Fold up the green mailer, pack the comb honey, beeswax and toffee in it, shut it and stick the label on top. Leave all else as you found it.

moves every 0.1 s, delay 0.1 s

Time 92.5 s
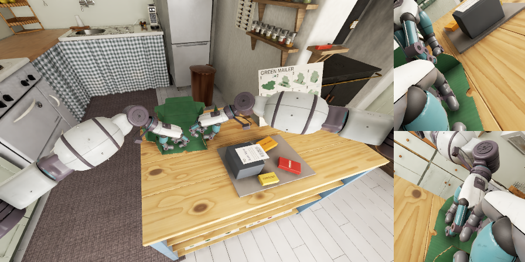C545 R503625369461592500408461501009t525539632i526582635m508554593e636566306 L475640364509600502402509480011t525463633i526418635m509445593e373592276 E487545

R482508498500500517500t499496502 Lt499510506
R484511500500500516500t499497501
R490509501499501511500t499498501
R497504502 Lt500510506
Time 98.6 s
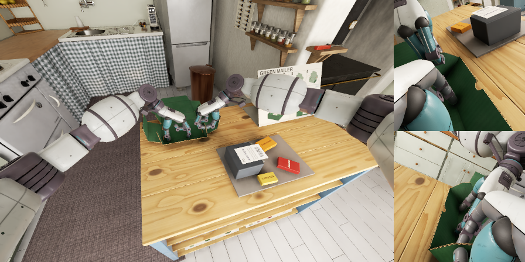C545 R511625387487598485401486493000t526546632i528565635m509555579e620559323 L477634379507597476401503484050t522488653i520391654m509446587e391585297 E487545

R495525521 Lt499502500i502503501m500500496
R497521510500500499500 Lt499503500i502503500
Lt499504500i502502500m500499500
R499513500 Lt499505500m500500503
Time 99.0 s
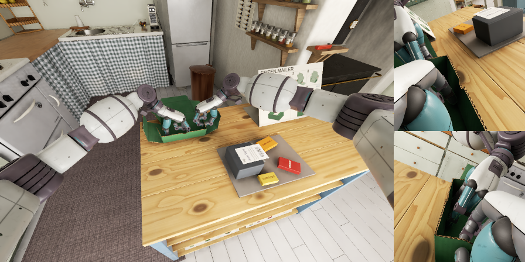C545 R510627392487598485401486492000t524546631i528565634m509555579e616560325 L477634378508597476402504483049t523487653i519390654m509446583e390585296 E487545

Li502501501m500500504
L501521493t499505500m500500504
Lm500500503
R500508501
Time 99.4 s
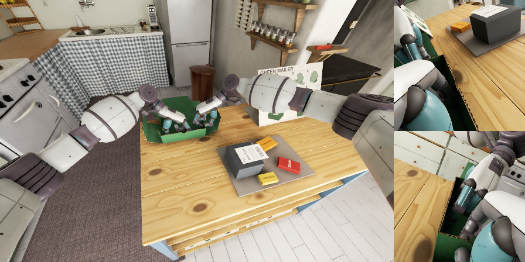C545 R510629392487598485401486493000t524547632i528565635m509555579e616561325 L477634378505597476401501484051t524489653i519391654m509445588e391585296 E487545

Lm500500502
Rt502512494i502489493
Rt500503499i500497499
Rt500499500i499500500 Li502500500m500500501
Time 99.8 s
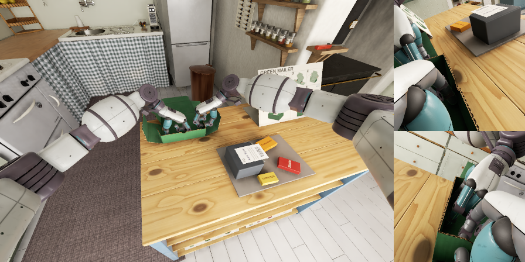C545 R510629392487598485401486493000t525547631i531565634m509555579e616561325 L477634378505597476401501485051t524489653i519391654m509445590e391585297 E487545

R500507501i497501500 Lt497504500
Rt500498500
Ri500501500
Rt499496500i499504500
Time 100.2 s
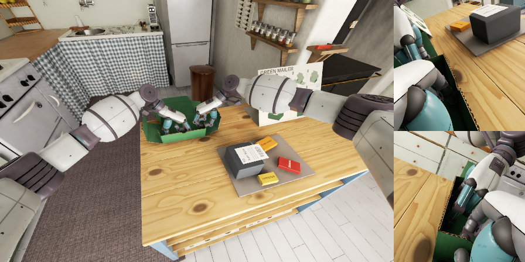C545 R510629392487598486401486493000t524545632i528566635m509555578e616561325 L477635378505597476401501485052t524490653i520391654m509446591e391585296 E487545

Rt499491501i498512500m500500503
Rt500488503i498514500m500499511
Rt500488503i498513500 Lm500500501
Rt501489502i499511501m500498513
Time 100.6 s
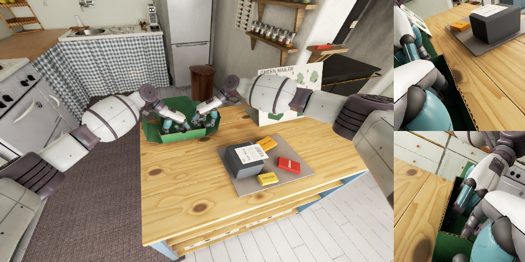C545 R510629392487598486401486493011t524535634i526579635m509554583e616561325 L477635378505597476401501485052t524490653i520391654m509446591e391585297 E487545

Rt500493500m500499512 L499519495499502497500
Rt500498498m500501511
Rt500501499m500503509
Rm499503507
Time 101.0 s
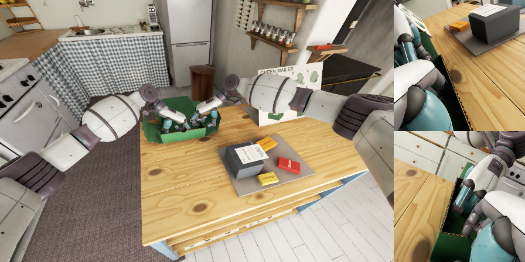C545 R510628392487598486401486493023t524528633i525587636m509554596e616561325 L477635378504597475401500485052t524490653i520391654m509446592e391585297 E487545

Rt500501500
Rm500500497
Rm500499497
R499494501m500499497 Lt498503501
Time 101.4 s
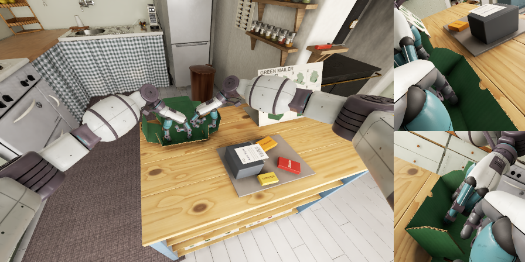C545 R510630391487598485401486493022t524529633i525588636m508555598e616561324 L477635377504597475401500486052t523490652i520391654m509446592e391584297 E487545

R499474502m500499495
R500456503e505478502 L498513499500499496500
R499449507e502475504 L498498505503495496500
R499457515501499499500e495478507 L497485514507493497500
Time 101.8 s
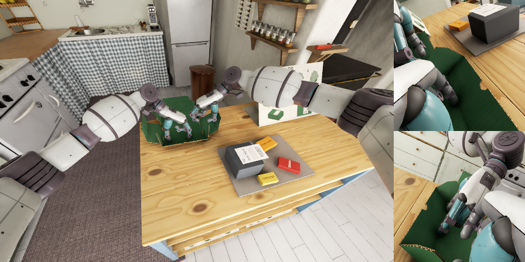C545 R510617391487598485401486493022t524529633i525588636m508555593e617557324 L477635377504597476401500485052t523491653i521391654m509446592e391584297 E487545

R497478532503498497500e479488514 L494483522513495499500m500500501
R496497546505497496500e465496519 L495490526517498501500t500501500i500499500
R496509552506497496500e458499521 L494499527518499503500
R496512554507497495500e454498521 L493499528519500504500
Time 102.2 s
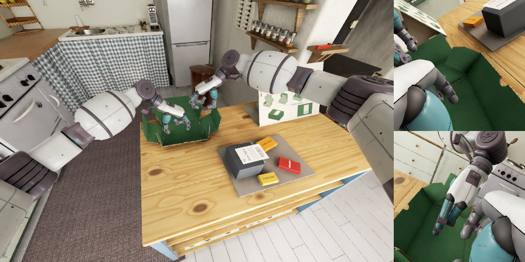C545 R510609409492599491401491489022t524529633i525588636m508554593e606551332 L476629389504600498402503479055t522494653i521390654m509446592e388582295 E487545

R496513553508496495500e450499520 L493499527520500504500
R495515548508496495500e449501517 L493500527520500504500
R495527536506498496500e456508512 L494502527519500504500
R494540522504499497500e466515506 L495509524517500504500
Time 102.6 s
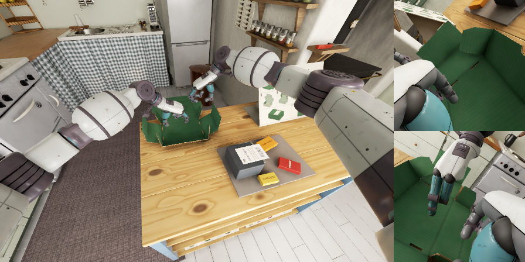C545 R509616428498600499401498483022t524529633i525588636m508554593e585552339 L473629402498597525402503480056t522494653i521390654m509446592e386582294 E487545

R493544509e478518502 L497525515511500503500
R492535502 L499532506506500501500
R495520498 L500523501
R498508500
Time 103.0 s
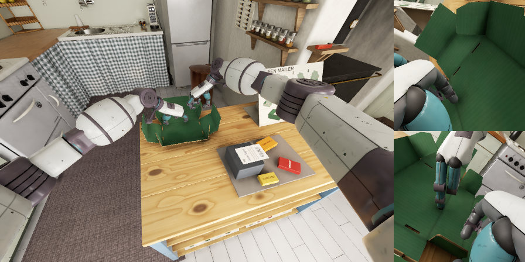C545 R506629431499600501401499483022t524529633i525588636m508554593e578558341 L472635406494593536402502480058t517496653i521390654m509446592e387586293 E487545

Lt505498501
Lt506498501
Lt507498501
Lt508498501
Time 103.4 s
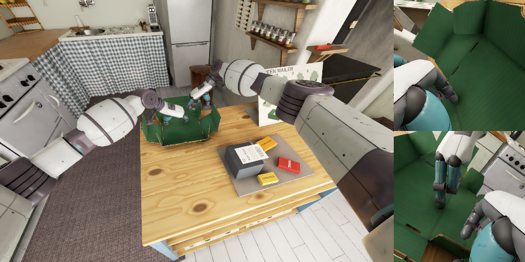C545 R506629431499600501401499483022t524529633i525588636m508554593e578558341 L472635406494593536402501480058t517495653i521390654m509446592e387585293 E487545

R500503503 Lt508497501
R499505504 Lt509497501
Lt510497501
Lt510497501
L498516501t511497501
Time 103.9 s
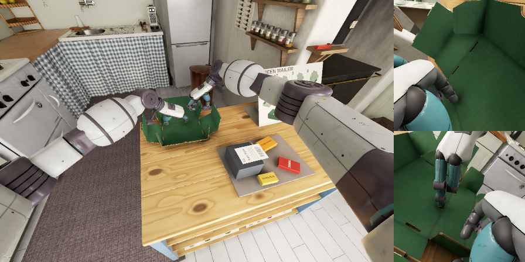C545 R506630431499600501401499483022t524529633i525588636m508554593e577559341 L472635406493593536402501480057t518495653i521389654m509446592e387585294 E487545

Lt511497501i500501501
Rt500502500i500498500 Lt512496501
Rt500505500i500495500
Ri500495500 Lt513496501
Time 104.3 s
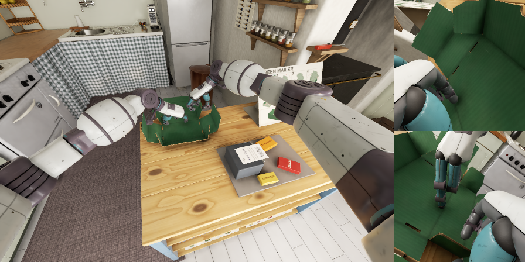C545 R506630431499600501401500483020t524530633i525587636m508554593e577559341 L472635407494593536402501480057t519495653i521390655m509446592e387585294 E487545

Ri501495500
Rt500502500i501495500 L498516501499500497500
Ri501495500 Lt514496501
Rt500502500i500495500 Li501501499
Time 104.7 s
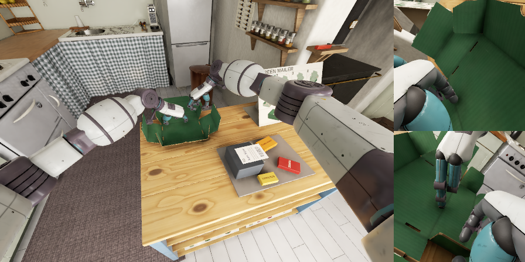C545 R506630431499600501401500483012t524534633i526579636m508554593e577559341 L472635407493593536402501481057t520495653i521389655m509446592e387585294 E487545

Rt500503500i500495500
Rt500503500i500495500 L499517500t514496500
Rt500504500i501495500
Ri501494500 Lt514496500
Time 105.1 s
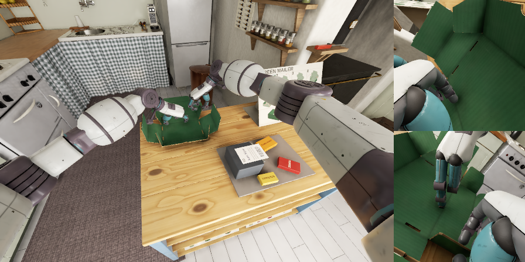C545 R506630431499600501401500483005t524538634i527573636m508554593e577559341 L472635407493593536402500481057t520495653i522390654m509446592e387585294 E487545

Rt500504500i501494500
Rt500504500i501494500 Lt515495501i500502501
Rt500505500
Rt500505500
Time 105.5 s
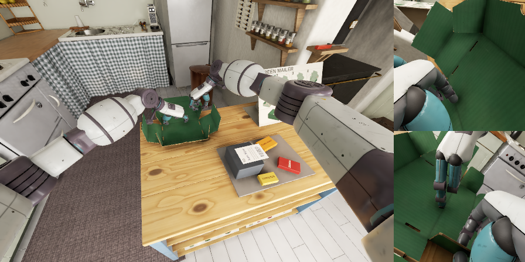C545 R506630431499600501401500483000t524542634i528567636m508554593e577559341 L472635407493593537402500481057t520495653i521390654m509446592e387585294 E487545

Rt500500499i500499499
Rt501506496i501492495m500500498 Lt516495501
Rt502513492i503485490m500499496
R500501501500500500500t503519490i504481488
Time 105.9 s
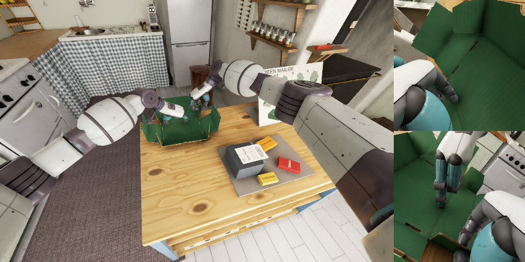C545 R506630431499600501401499483000t524544633i528566635m508554591e577559341 L472635407493593537402500481057t520495653i521390655m509446592e387585294 E487545

R500495492501501500500m500500496 Lt516495501
R502488482503502500500i504481488m500500496
R504487476508502502500i504481487m500500496
R504488474513501503500m500500496e560491482 Lt515496501
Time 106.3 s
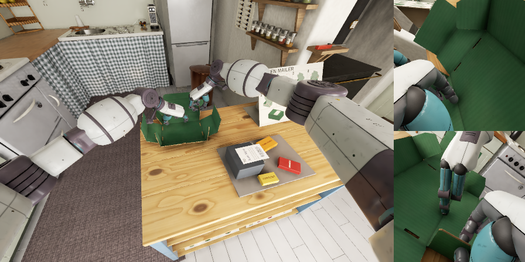C545 R505627425499600508401500485000t525547632i528565636m508554586e591557337 L472635407493593536402500481056t522494653i521391655m509446592e387585294 E487545

R503493472516500504500t501516491i504481486m500500496e558493479
R502497471516499505500e553495477 Li499500500
R503504471511499504500m501500496e541500480
R504512471 Lt514495500i498499499
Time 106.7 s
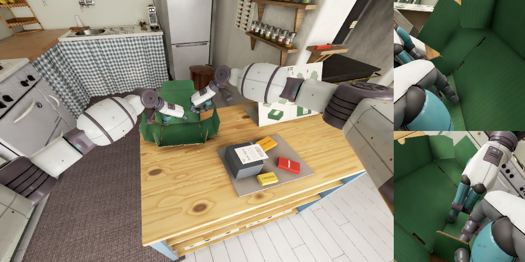C545 R506624416495596528401499485000t523546632i528565636m508554582e608555331 L472635406495593537402501483056t522494654i523391655m509446592e387585294 E487545

R504520474500499501500
R504525479m500502499
R502523487 Li498499500
Ri503483488 Lt513496500i497498501
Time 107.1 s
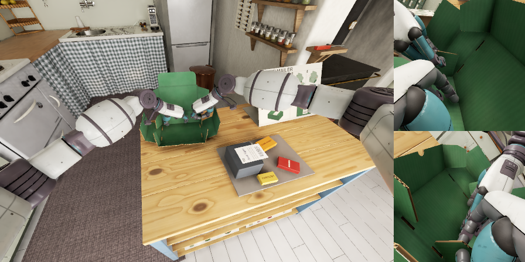C545 R507627406493595531401498484000t523545632i528564635m509556579e618557325 L472634406497593537401504484055t522494654i524391654m509446592e386586294 E487545

hold
Li495498500
Lt513496500i495497499
Li494498499
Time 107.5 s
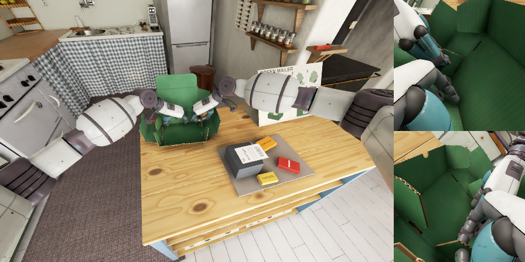C545 R507628406493595531401498484000t523546632i529564635m509556579e618557325 L472634406495593536401501484056t522494653i523391655m509446592e387586294 E487545

hold
L498508501498498497500t512497500i494498499
L499490492495502497500e493493498
L502471483493503496500e489485499
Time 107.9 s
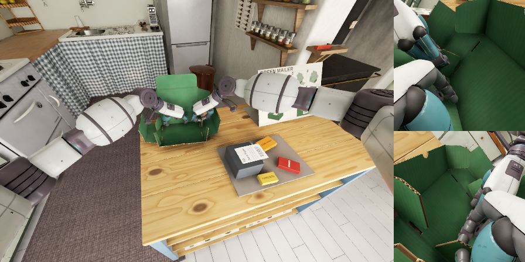C545 R507628405493595530401498484000t523546632i529564634m509556579e619557323 L472633403496594534401501486055t530492653i519389654m509446592e386584293 E487545

R500508501 L503456478492502496500t499500500i500501500e487481500
L498454475492500496500t490502500i501501500e485483497
L491458475493497494500t489503500i502501500e479487489
L480466477496493491500
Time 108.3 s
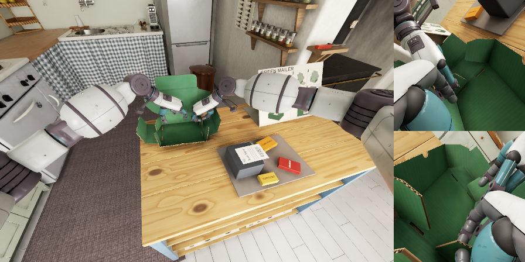C545 R507629405493595530401498484000t523546632i529564635m509556579e619557324 L472617394501597526401504488055t527492653i520389654m509446592e381578293 E487545

L470477479500490489500
L464485481502489487500
L462488482503488486500
L462490482504488487500e466508450
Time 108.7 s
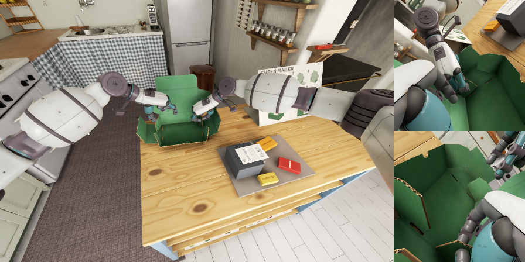C545 R508629405493595530401498484000t523546632i529564635m509556579e619557323 L458606385515595528407523472056t522494653i521389654m509446592e364580275 E487545

L462490482504488487500t499500500e468505449
L462490482504488487500e471504449
L462490482504488486500e474504448
L470492486504491489500
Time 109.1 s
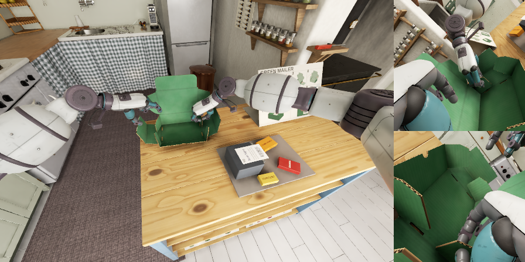C545 R508629405493595530401497484000t523546632i529564635m509556579e619557323 L443601378526589538419541458056t521494653i521389654m509446592e351582254 E487545

L485497493502495495500
hold
hold
hold
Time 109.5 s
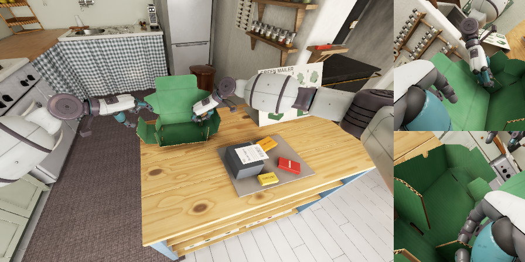C545 R507629405493595530401497484000t523546632i529564635m509556579e618557323 L439600376528587540423545455056t521494653i521389654m509446592e349582249 E487545

L499501501
hold
R500507501 L498502502
hold
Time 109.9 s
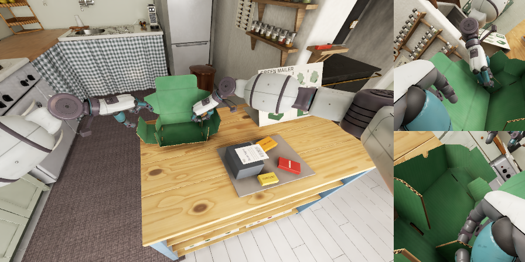C545 R508629405493595530401498484000t523546632i529564635m509556579e619557324 L439600376528587540423545455056t521494653i521389654m509446592e349582249 E487545

hold
L500501501
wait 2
Lt500506500i501492498m499498506
Lt498521497i503475492m498484528
Lt498537489i506460483m497443547
Lt500539482i507463481m498412535
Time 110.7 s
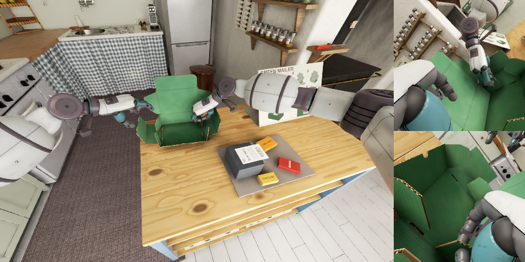C545 R507629405493595530401498484000t523546632i529564635m509556579e619557324 L439600376528587540423545455070t521501653i522380652m508443602e349582249 E487545

Lt501530481i506479487m499419512
Lt500515487i503488491m500453494
Lt501505494m500478492
Lt501502497m500488495
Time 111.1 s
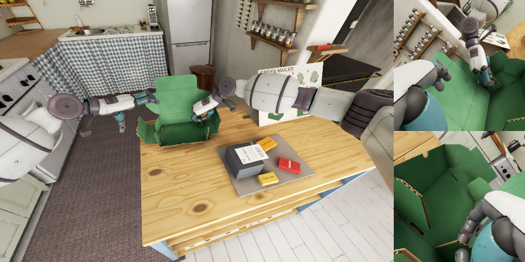C545 R507629405493595530401498484000t523546632i529564635m509556579e619557324 L439600376528587540423545455119t520543632i530342632m506349636e349582249 E487545

Lt501501498i500499499
L500502501499499499500
L498505502495496495500
L496509503492492491500
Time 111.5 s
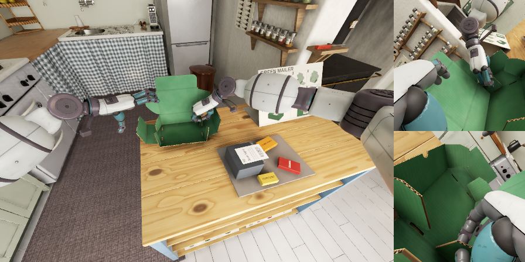C545 R507629405493595530401498484000t523546632i529564635m509556579e619557324 L439600376529587540424546454119t522545630i530340630m506339632e349582249 E487545

L495512504490490489500
L496512504489489489500
L496511504490489490500
L496512504490490490500
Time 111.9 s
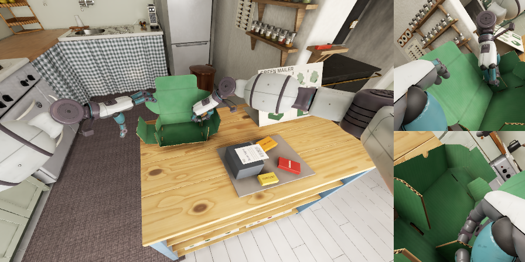C545 R508629405493595530401498484000t523546632i529564635m509556579e619557324 L438604377536588532437548439119t521545630i530340630m506339632e349584247 E487545

L496512503490490489500
L495512503490489489500
L495512503490489490500
L496512504490490490500e499500497
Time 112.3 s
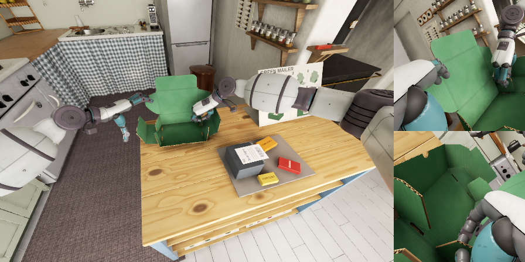C545 R507629405493595530401498484000t523546632i529564635m509556579e619557324 L436608378545586525455546423119t521545630i530340630m506339632e349585245 E487545

L496512504489490490500
L495512503489489489500
L495513503490489489500
L495513503490489490500
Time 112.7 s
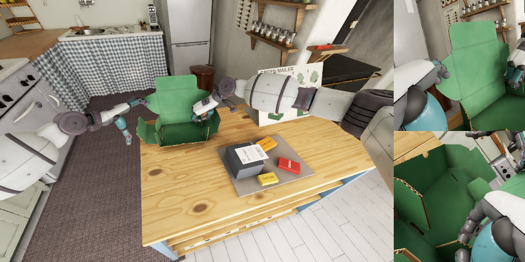C545 R507629405493595530401498484000t523546632i529564635m509556579e619557324 L435614379555581519477536410119t521545630i530340630m506339632e349586244 E487545

L496513503490490490500
L496512503490490490500
L497513503490489489500
L499514503490489489500
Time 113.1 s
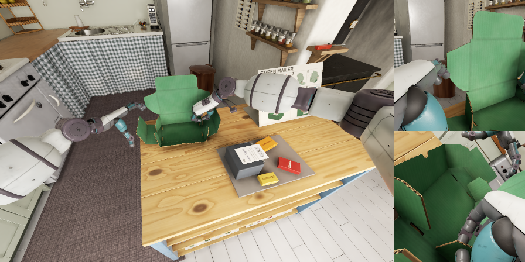C545 R507629405493595530401498484000t523546632i529564635m509556579e619557324 L433618379564575516496524403119t521545630i530340630m506339632e349589242 E487545

L502517504490490489500
L506520505491491489500
L518527507494494489500e512518505
L531531509497497490500e518524510
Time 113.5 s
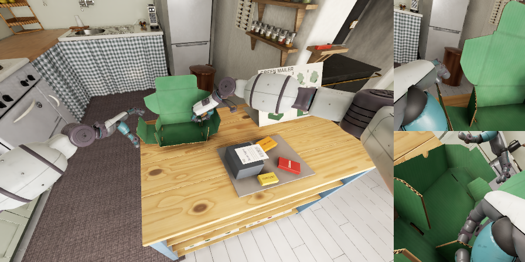C545 R507629405493595530401498484000t523546632i529564635m509556579e619557324 L435625381574566516513509401119t521545630i530340630m506339632e353594243 E487545

L541530510500499493500e523527514
L543525510501500496500
L539520509
L531518508
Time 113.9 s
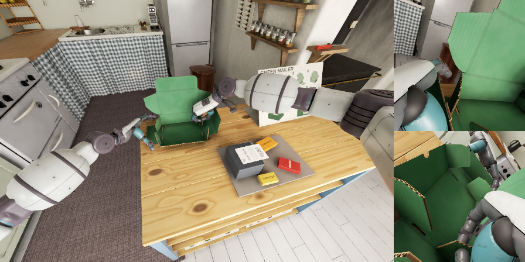C545 R507630406493595530401498484000t523546632i529564635m509556579e618557324 L452634384579559515513509401119t521545629i534340630m506339632e362604249 E487545

L517509506t500499501i495501500
L507503503
hold
hold
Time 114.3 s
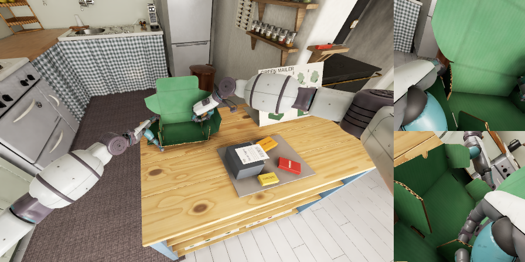C545 R508630406493595530401498484000t523546632i529564635m509556579e619557323 L458637385580559515514507401119t520545630i528340630m506339632e365606250 E487545

L502498504498499498500t501497502i501500500m500503502
L501494507496499497500t501494505m500506506
L501492508495499498500t502491509m500509508
L501492507494499499500t503497504i501500500m500511509
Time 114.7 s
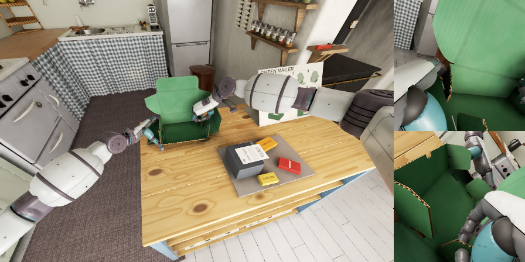C545 R508630406493595530401498484000t523546632i529564635m509556579e619557323 L458636386581557513514503401119t518544630i529340630m506343636e365605252 E487545

L502492506494499499500t504501499m500511509
L503494505495499500500t505499499i500503502m500501499
L503497504496499500500t505497501i500503502m500499497
L502498503t505495504m500497496
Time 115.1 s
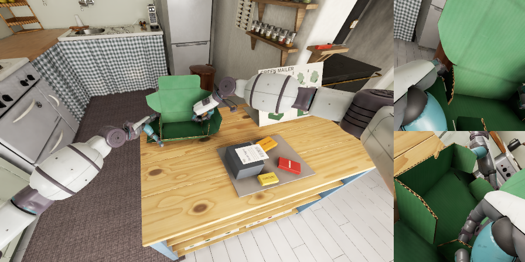C545 R508629406493595530401498485000t523545632i529564635m509556579e619557323 L459633387582557510514497401119t516544630i530341630m506350642e366604254 E487545

Lt506494505
Lt505497503m500501500
Rt503518490i503483489
hold
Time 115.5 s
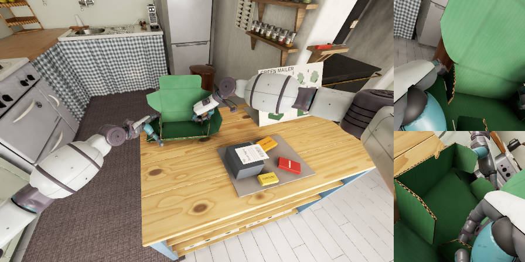C545 R508630406493595530401498485000t523545632i529564635m509556579e619557323 L459633387582557509514495401119t516544630i530343632m506347638e366604255 E487545

hold
hold
hold
Lt505493509i504505506m500486493
Lt505491510m500488495
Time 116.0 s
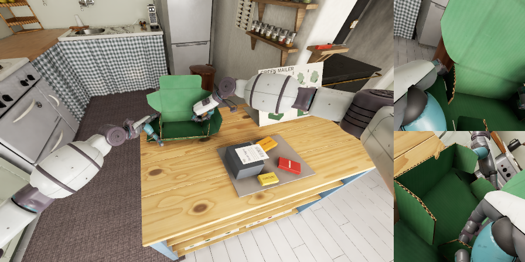C545 R508630406493595530401498484000t523545632i528564635m509556579e619557323 L459633387582557509514495401119t516544630i530343632m506347638e366604255 E487545

Lt507492509i503506506m500495500
Lt512495506i501506506m500502505
Lt513497504i501506506m500502505
Lt514498502i502506505m500499502
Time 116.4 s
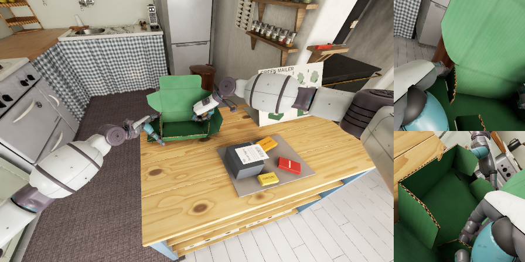C545 R508629406493595530401498485000t523545632i528564635m509556579e619557323 L459633387582557508514495401119t519538639i533348639m506339638e366604255 E487545

Lt516498501i501506505m500496500
Lt515498501i500506505m500495500
Li498506505m500495500
Lt511498501i497504503m500497499
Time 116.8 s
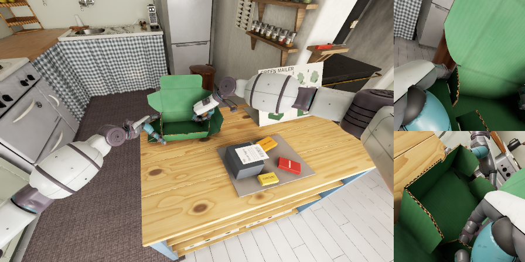C545 R508629406493595530401498485000t523544632i528563635m509556579e619557323 L458633388582557510514496401119t530539639i535349642m506334638e366604255 E487545

hold
hold
Lt502487509i498507504m500512508
Lt506486509m500517508
